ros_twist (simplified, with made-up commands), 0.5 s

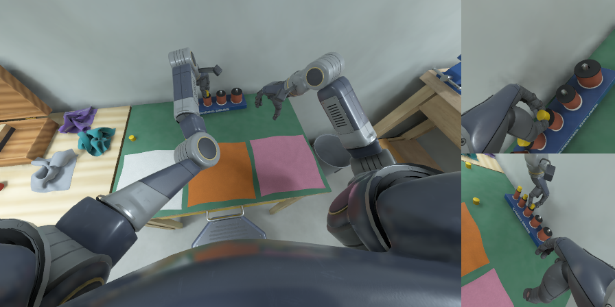R 506 -209 963, 0 0 -100, 87 50 0, 70, tips 15 4 125, 24 89 125, 6 89 125, -10 40 66, -22 39 59. L 703 24 914, 2 0 -100, -96 26 -2, 12, tips 19 -31 124, 25 -60 127, 9 -55 124, -10 -43 56, -22 -42 51. Base. Head -8 61. Camera 98 -9 1395, 48 -7 -87, -14 -99 0

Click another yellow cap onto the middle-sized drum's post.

right_twist: {linear: {x: 0.000, y: 0.000, z: 0.000}, angular: {x: 0.00, y: 0.00, z: 0.00}}
right_gripper: {position: 0.070}
right_thumb: {thumb_x: 0.000, thumb_y: 0.000, thumb_z: 0.000}
right_index: {index_x: 0.000, index_y: 0.000, index_z: 0.000}
right_middle: {middle_x: 0.000, middle_y: 0.000, middle_z: 0.000}
right_ring: {ring_x: 0.000, ring_y: 0.000, ring_z: 0.000}
right_little: {little_x: 0.000, little_y: 0.000, little_z: 0.000}
left_twist: {linear: {x: 0.001, y: 0.004, z: 0.012}, angular: {x: 0.00, y: 0.00, z: 0.00}}
left_gripper: {position: 0.000}
left_thumb: {thumb_x: -0.007, thumb_y: 0.017, thumb_z: 0.013}
left_index: {index_x: 0.002, index_y: -0.009, index_z: 0.007}
left_middle: {middle_x: 0.001, middle_y: -0.012, middle_z: 0.008}
left_ring: {ring_x: 0.000, ring_y: 0.000, ring_z: 0.000}
left_little: {little_x: 0.000, little_y: 0.000, little_z: 0.000}
cmd_vel: {linear: {x: 0.000, y: 0.000}, angular: {z: -0.002}}
head: {pan: 0.00, tilt: 0.00}
